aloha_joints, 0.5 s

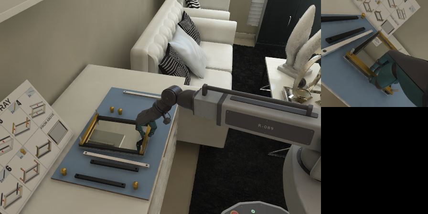R joints 12 82 70 17 -52 -31, 662 -54 45, -5 -4 -100, 98 21 -6, 11, tips 15 35 122, 24 62 123, 6 60 123, -8 30 69, -17 31 61. Torso joints 614. Base. Camera 385 697 839, 22 -75 -63, -96 -29 2
[0.207, 1.429, 0.070, 0.290, -0.912, -0.540, 0.12, 0.015, 0.035, 0.122, 0.024, 0.062, 0.123, 0.006, 0.060, 0.123, -0.008, 0.030, 0.069, -0.017, 0.031, 0.061, 0.614, 0.000, 0.000, 0.000]

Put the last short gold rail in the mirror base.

[0.207, 1.442, 0.070, 0.287, -0.925, -0.535, 0.16, 0.015, 0.032, 0.122, 0.024, 0.064, 0.123, 0.006, 0.062, 0.122, -0.009, 0.030, 0.070, -0.016, 0.031, 0.061, 0.614, 0.000, 0.000, 0.000]
